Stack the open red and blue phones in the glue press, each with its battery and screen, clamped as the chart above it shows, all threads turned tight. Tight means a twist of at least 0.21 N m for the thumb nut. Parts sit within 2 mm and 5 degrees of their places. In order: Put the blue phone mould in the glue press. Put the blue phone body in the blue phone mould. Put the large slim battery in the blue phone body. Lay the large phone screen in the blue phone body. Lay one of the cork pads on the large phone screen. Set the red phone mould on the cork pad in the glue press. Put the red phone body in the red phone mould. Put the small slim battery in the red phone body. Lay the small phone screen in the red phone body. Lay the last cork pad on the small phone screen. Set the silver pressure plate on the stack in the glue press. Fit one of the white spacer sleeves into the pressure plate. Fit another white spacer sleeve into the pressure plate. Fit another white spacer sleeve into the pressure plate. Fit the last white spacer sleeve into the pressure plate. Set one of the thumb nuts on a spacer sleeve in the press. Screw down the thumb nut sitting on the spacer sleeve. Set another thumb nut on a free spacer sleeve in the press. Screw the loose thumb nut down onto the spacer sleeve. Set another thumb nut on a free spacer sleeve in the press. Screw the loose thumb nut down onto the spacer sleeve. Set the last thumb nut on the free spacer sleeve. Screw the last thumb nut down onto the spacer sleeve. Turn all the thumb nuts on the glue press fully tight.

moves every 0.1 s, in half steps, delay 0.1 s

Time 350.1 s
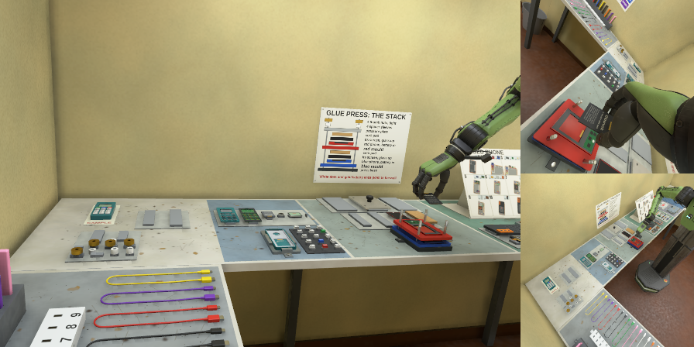C513 R641579555495598520403500477042t515517625i524574626m506574625r490542557e722496586

hold
hold
hold
R501502497
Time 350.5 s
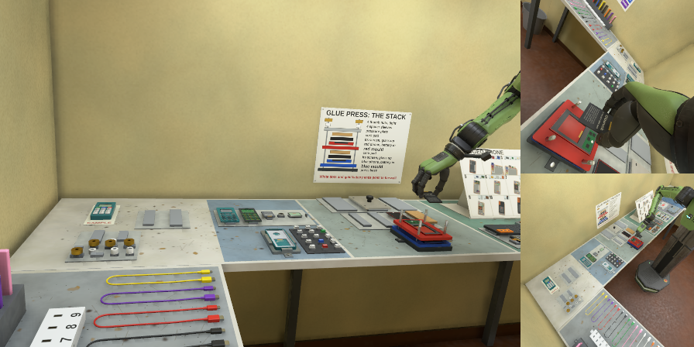C513 R641579555496598520403501477042t515517625i524574626m506574625r490542557e721495587

R499514498e497512503
R500532500e494526505
R500546500e500544500
R500554500500500500500e513558490
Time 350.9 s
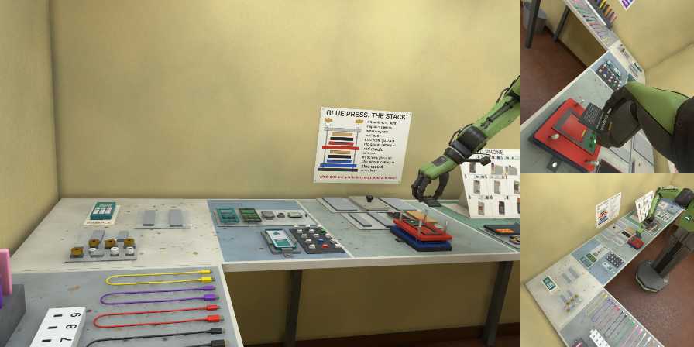C513 R641585555496598520403501476042t515517625i524574626m506574625r490542557e721501587

R499554498e511558491
R499552498e506552495
R497548499e502546499
R497544499e497542503
